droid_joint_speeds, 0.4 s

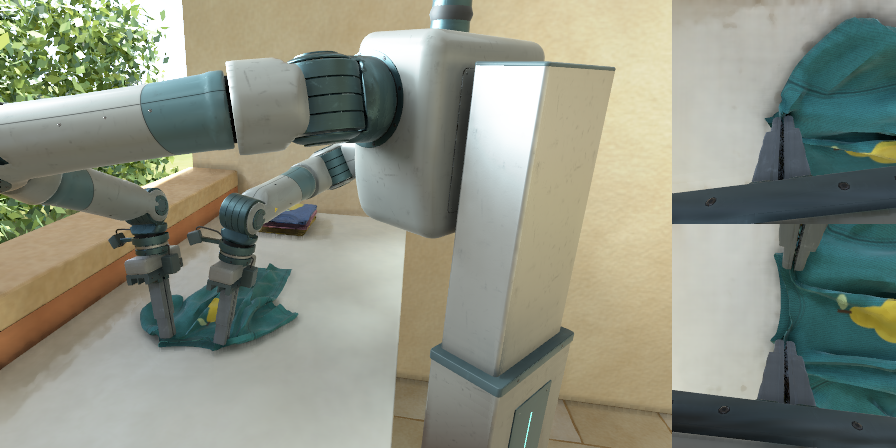R joints 64 -16 -104 94 -123 76 76, 328 283 824, 3 20 -98, 63 -76 -13, 2. L joints 77 61 -111 115 80 -70 -84, 415 361 824, -22 -1 -98, 63 -76 -14, 2. Torso joints 788. Base. Camera -417 638 1339, 71 -62 -32, -65 -76 3

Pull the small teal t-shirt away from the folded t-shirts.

[0.00, 0.00, 0.00, 0.00, 0.00, 0.00, 0.00, 0.98, 0.00, 0.00, 0.00, -0.01, 0.00, 0.00, 0.00, 0.97, 0.000, 0.000, 0.000, 0.000]
